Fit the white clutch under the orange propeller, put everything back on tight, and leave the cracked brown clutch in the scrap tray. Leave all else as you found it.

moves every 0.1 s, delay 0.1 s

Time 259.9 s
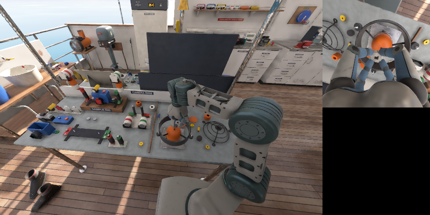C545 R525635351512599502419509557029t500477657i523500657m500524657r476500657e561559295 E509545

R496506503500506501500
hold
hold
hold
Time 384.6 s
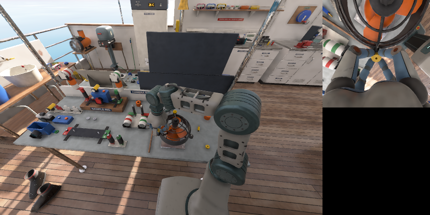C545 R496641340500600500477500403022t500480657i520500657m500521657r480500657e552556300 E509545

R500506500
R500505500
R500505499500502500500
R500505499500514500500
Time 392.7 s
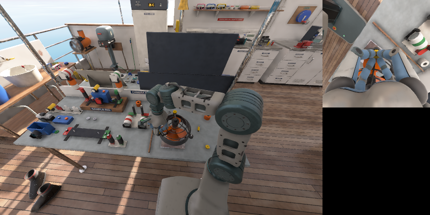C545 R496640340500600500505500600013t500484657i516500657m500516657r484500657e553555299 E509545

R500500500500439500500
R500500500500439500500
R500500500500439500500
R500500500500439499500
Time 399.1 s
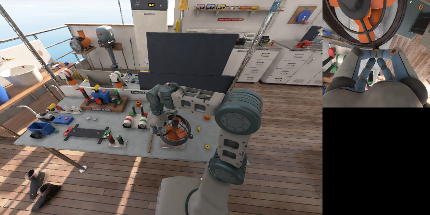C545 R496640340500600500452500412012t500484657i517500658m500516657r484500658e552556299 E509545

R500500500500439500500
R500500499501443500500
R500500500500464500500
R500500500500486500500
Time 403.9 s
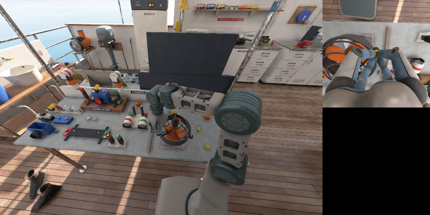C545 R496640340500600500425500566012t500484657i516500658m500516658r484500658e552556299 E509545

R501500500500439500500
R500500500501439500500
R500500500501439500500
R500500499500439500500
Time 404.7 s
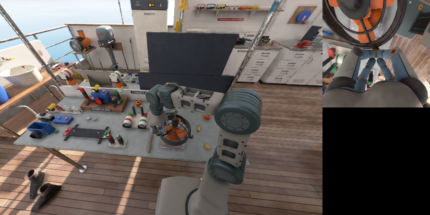C545 R496640340500600500451500413012t500484657i516500658m500516658r484500658e552556300 E509545

R500499500500439500500
R500501500500443500500
R500505500500464500500
R500509500500491500500
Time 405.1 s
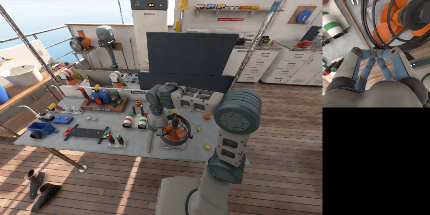C545 R496640340500600500536499407012t500484657i516500658m500516658r484500658e552556300 E509545

R500507500501523501500
R500505500500547500500e502504500
R500505500500559500500
R500505500500562500500t500499501
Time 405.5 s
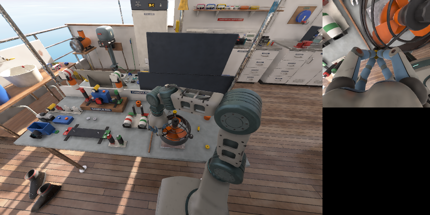C545 R496642340500600500514500401012t500485657i516500658m500516658r484500658e552556300 E509545

R500505500499563500500m500501499
R500505500499562500500
R500505499499562500500t500498501r499500500
R500505499500562500500
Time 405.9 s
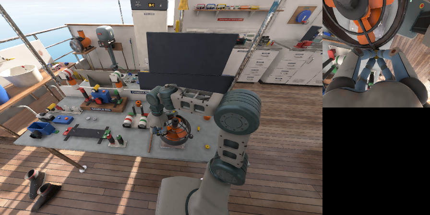C545 R496642340500600500432500427012t500485657i516500658m500516657r484500658e552556300 E509545

R500505499499562500500
R500505499499562500500
R500505499499562500500i501500500
R500505499500562500500
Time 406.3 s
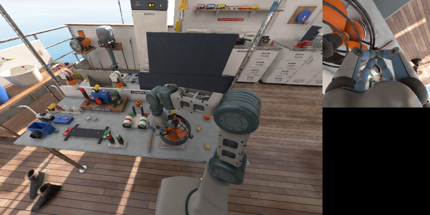C545 R496642340500600500400500507013t500485657i516500657m500516657r484500657e552556300 E509545

R500506499500562500500
R500507499500562501500t500497501
R500508499500562501500e501504501
R500509499499562500500t500497502
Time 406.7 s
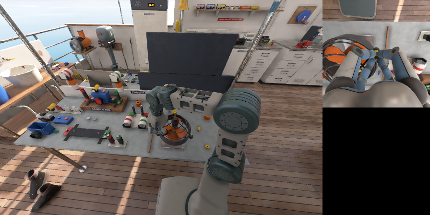C545 R496642341500600501443500582012t500485657i516500657m500516657r484500657e551556300 E509545

R500509499499562500500t500497501r501500499
R499509499500562500500t500501500i495500498m500495498r506500498
R499509499500562500500t500504498i491500496m500490496r510500495
R500509499500562500500t500505497i489500494m500488494r512500494
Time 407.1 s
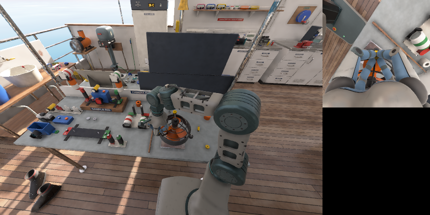C545 R496642340500600500528500596012t500486656i515500656m500516657r484500657e552556300 E509545

R500509500499562500500t500504498i491500496m500491496
R500509499499562500500
R500509499499563500500
R500509499499559500500
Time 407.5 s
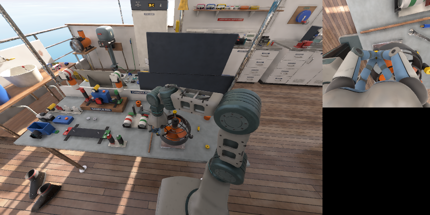C545 R496642341499600500592500539008t500487655i513500656m500514656r487500656e552556300 E509545

R500509499499538499500
R500509499500516499500
hold
hold
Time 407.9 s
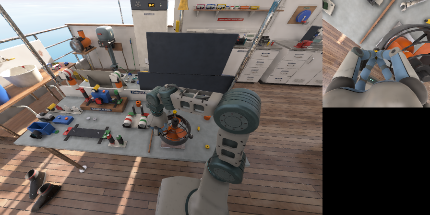C545 R496642341500600501599500485009t500486656i514500656m500514656r486500656e552556300 E509545

R500505499
R500500499t500501499i496500497m500496497r505500497
R500490499t500493501i505500500m500506500r495500500
R500482499t500488501i512500501m500512501r488500501
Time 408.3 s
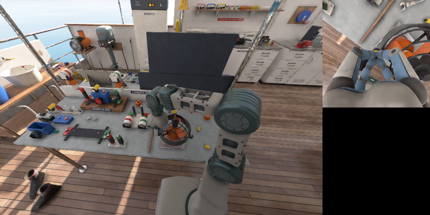C545 R496642340500600501599500485009t500486656i514500656m500514656r486500656e552556299 E509545

R500485499t500488502i513500502m500513503r487500503
R500495500m500508502r491500502
hold
R500500500
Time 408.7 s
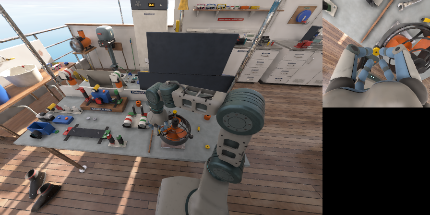C545 R496637340500600501599500484033t500474658i526500657m500525657r475500657e553555299 E509545

R500498500t500497500i503500500m500503500r497500500
R501488500499497500500m500503500
R505478500499491500500
R520472499500482501500
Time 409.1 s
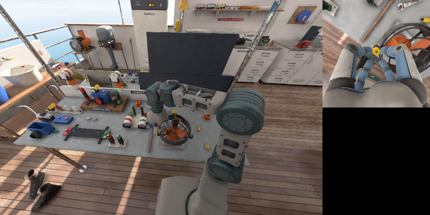C545 R496635340500600500599500485038t500471658i529500658m500528658r472500658e553555299 E509545

R539472498500475500500
R555477497500472500500
R563486497500474500500
R567496497500477500500
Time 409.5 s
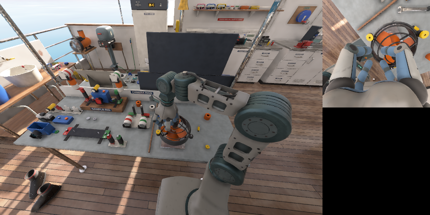C545 R510624339500600500598500518040t500470658i529500658m500529658r471500658e565553292 E509545

R568505497500478499500
R566514497500479499500
R563522498500481499500
R561528497499482499500
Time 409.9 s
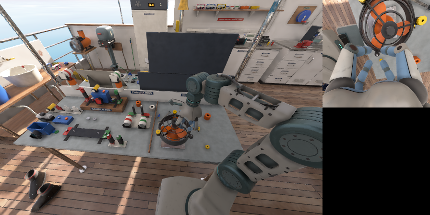C545 R539625338499600500587501549040t500470658i530500658m500529658r471500658e579553278 E509545

R559533497500482499500
R556537498500481499500
R554541498500481499500
R550546498500480500500
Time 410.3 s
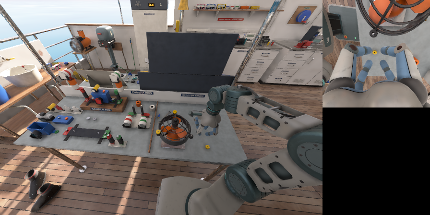C545 R564639338499600500571501570040t500470658i530500658m500529658r471500658e583553271 E509545

R545549498501479500500e508503514
R535549499501479499500e508505520
R524546499501481499500
R512536501501486499500
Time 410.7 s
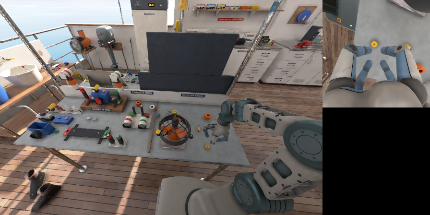C545 R583659337499600499547501588040t500470658i530500658m500529658r471500658e585554277 E509545

R505524500501491500500
R501511500501495500500
hold
hold
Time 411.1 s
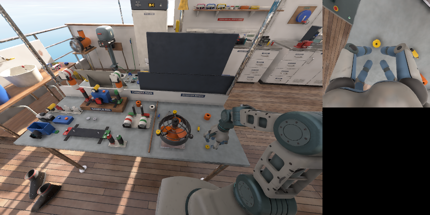C545 R587670336499600500533500594040t500470658i530500658m500529658r471500658e587556283 E509545

hold
R493507496
R486514492
R485520492
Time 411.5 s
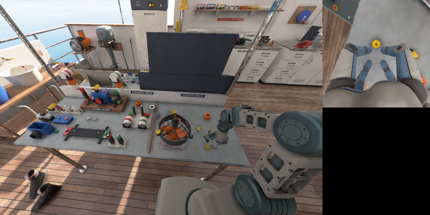C545 R585671336500600500533500594040t500470658i530500658m500529658r471500658e586556284 E509545

R490522495
R495520497
R498515499500500500500
R499509500
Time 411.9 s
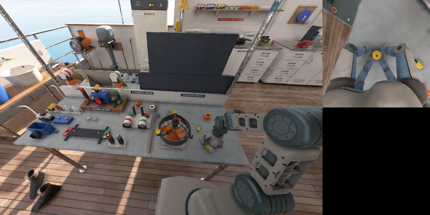C545 R581680333500600500533500594040t500470658i530500658m500529658r471500658e584558289 E509545

hold
hold
hold
Rt500506500i494500500m500494500r506500500
Rt500512500i488500500m500488500r512500500
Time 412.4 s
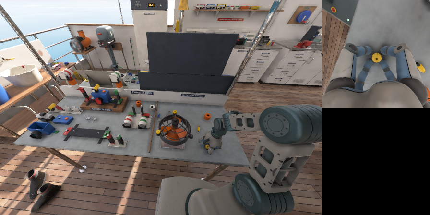C545 R581682334500600500533500594039t500470658i529500658m500529658r471500658e584558291 E509545

Rt500513500i488500500m500488500r512500500
Rt500504499i496500499m500497499r503500499
Rt500503497i494500496m500493496r507500496
Rt500507495i488500493m500487493r513500493
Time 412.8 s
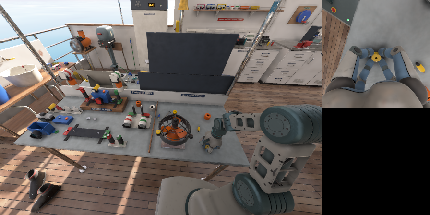C545 R581682334500600500533500594025t500478658i522500658m500522658r478500658e584558291 E509545

Rt500509495i485500492m500484492r515500492
Ri486500493
hold
hold
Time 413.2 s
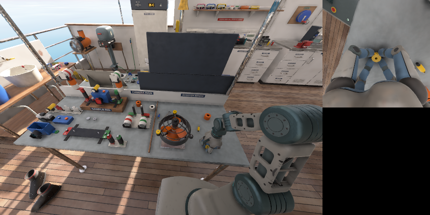C545 R581682334500600500533500594023t500479657i521500657m500521657r479500657e584558291 E509545

R500487500
R500473500500497500500
R496456500500480500500
R489445501499461500500
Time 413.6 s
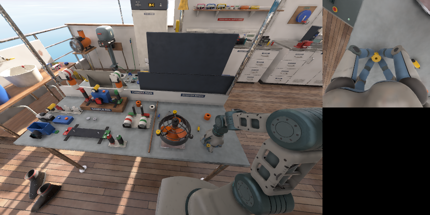C545 R581674333500600500529500596023t500479657i521500657m500521657r479500657e584556287 E509545

R479439502499450500500
R470440502500445500500
R461445503500443500500
R456452503499442499500
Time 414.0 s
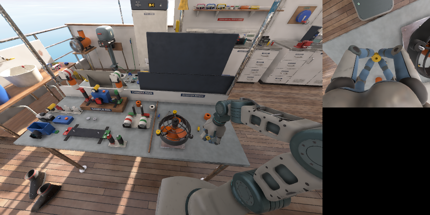C545 R571649334500600501457499591023t500479657i521500657m500521657r479500657e585553271 E509545

R454466504499441499500
R455480504499440500500
R463493503499441500500
R472502502499445500500
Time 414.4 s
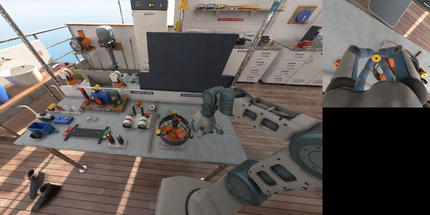C545 R553637335500600500404500527023t500479657i521500657m500521657r479500657e583553272 E509545

R484508501500458501500
R493510500500472501500
R498507500500486500500
R499502500500495500500
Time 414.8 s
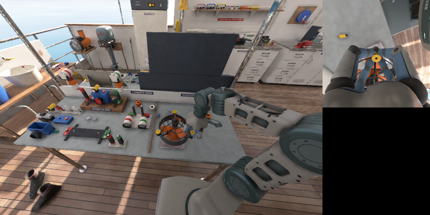C545 R546640336500600500404500472023t500479657i521500657m500521657r479500657e581553276 E509545

hold
R501500500
hold
R500503500
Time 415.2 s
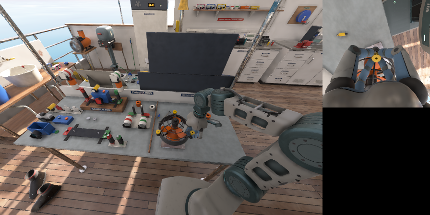C545 R546640336500600500404500470023t500479657i521500657m500521657r479500657e581553276 E509545

R500505500
R501506500
R501506500
R500506500
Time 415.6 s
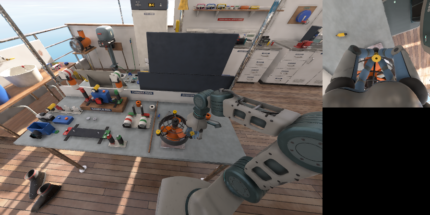C545 R547642336500600500404500471023t500479657i521500657m500521657r479500657e580553277 E509545

R500506500
R500506500
R500506499500502500500
R500503499500515500500
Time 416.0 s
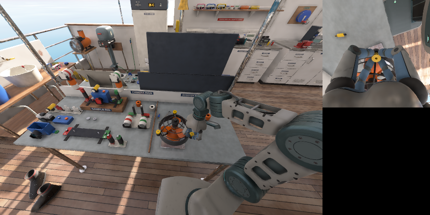C545 R547644336500600500404500471023t500479657i521500657m500521657r479500657e580553277 E509545

R499500499500525500500
R499500499500520500500
hold
hold
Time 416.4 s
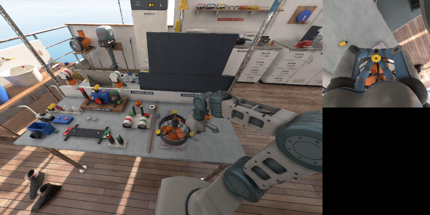C545 R547645336500600500400500496023t500479657i521500657m500520657r479500657e580553277 E509545

hold
Rt500504499i493500497m500493497r507500497
Rt500499500i499500500m500500501r499500500
Rt500498500i502500500m500502500r498500500
Rt500497500i503500500m500503500r497500500
hold
Ri502500500
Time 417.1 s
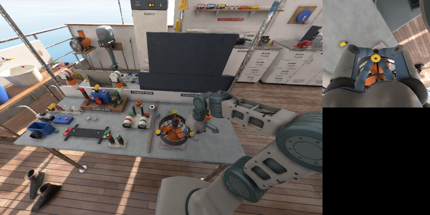C545 R547645336500600500400500496028t500475657i523500657m500523657r476500657e580553277 E509545

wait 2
Rm500502500
hold
R500498500
R500495500
R500490500i501500500m500502500
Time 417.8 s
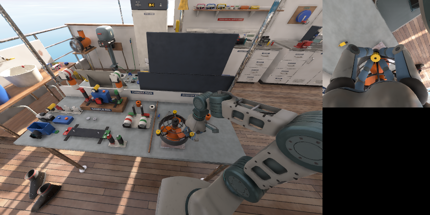C545 R547644336500600500400500496031t500475657i525500657m500525657r475500657e580553277 E509545

R500485500t500499500r499500500
R500486500i501500500
R500493500i501500500r499500500
Rr499500500
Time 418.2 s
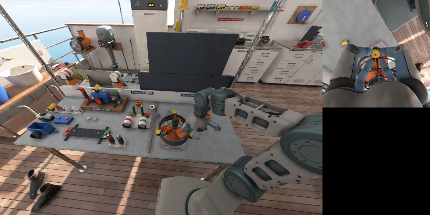C545 R547639336500600500400500496033t500474657i525500657m500526657r474500657e581553276 E509545

hold
hold
R500500500500483500500t500510500i490500500m500490500r510500500
R501500500500465500500t500502499i497500499m500497499r504500499
R501500500500457500500t500503500i497500500m500497500r503500500
